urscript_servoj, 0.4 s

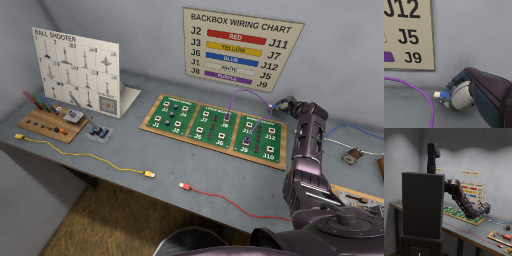R joints 23 27 28 65 36 -50 18, 565 -474 862, 49 37 -79, 65 -76 5, 4, tips 12 27 104, 14 51 105, 6 37 55, -9 34 50, -18 34 45. Torso joints 709. Base. Camera 122 -18 1421, 58 -11 -81, -19 -98 0
servoj([0.3959, 0.4732, 0.4915, 1.1380, 0.6287, -0.8799, 0.3227])
rq_move(242)
set_thumb([0.012, 0.027, 0.104])
set_index([0.014, 0.051, 0.105])
set_middle([0.006, 0.037, 0.055])
set_ring([-0.009, 0.034, 0.050])
set_little([-0.018, 0.034, 0.045])
set_torso([0.709])
set_base([0.000, 0.000, 0.0000])

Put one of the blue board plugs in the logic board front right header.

servoj([0.3806, 0.5039, 0.5097, 1.1339, 0.6710, -0.8935, 0.2963])
rq_move(255)
set_thumb([0.015, 0.050, 0.095])
set_index([0.017, 0.029, 0.095])
set_middle([0.006, 0.037, 0.053])
set_ring([-0.009, 0.034, 0.049])
set_little([-0.018, 0.035, 0.043])
set_base([0.000, 0.000, -0.0001])
